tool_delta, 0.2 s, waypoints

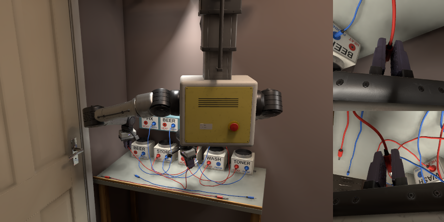R 124 706 1503, 20 98 8, -38 1 92, 13. L -248 673 1709, -6 99 11, -89 0 -46, 13. Base. Camera 838, 0 26 97, 100 1 0

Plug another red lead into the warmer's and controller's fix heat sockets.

R534534486493500472488 L495488465503500526487 B500500500
